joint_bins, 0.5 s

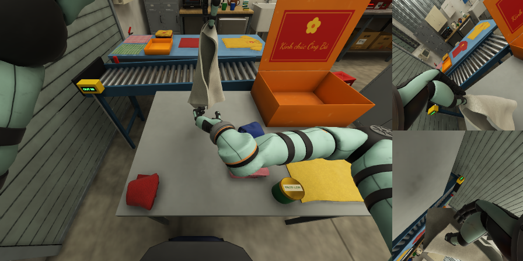R joints 81 50 -69 134 29 -94 30, 538 -46 175, 94 -27 -23, 27 96 -3, 34, tips 12 16 104, 18 63 105, 3 63 105. L joints 136 24 -74 49 114 -115 99, 625 -37 398, 6 1 -100, -98 -17 -6, 0, tips 11 -29 105, 18 -41 105, 3 -43 106. Torso joints 150. Base. Head 0 36. Camera 212 -1 474, 64 0 -77, 0 -100 0

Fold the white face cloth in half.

129 117 134 106 127 119 133 108 128 128 128 128 128 128 128 128 128 128 128 128 128 128 128 128 0 128 128 128 128 128 128 128 128 128 128 128 128 128 128 128
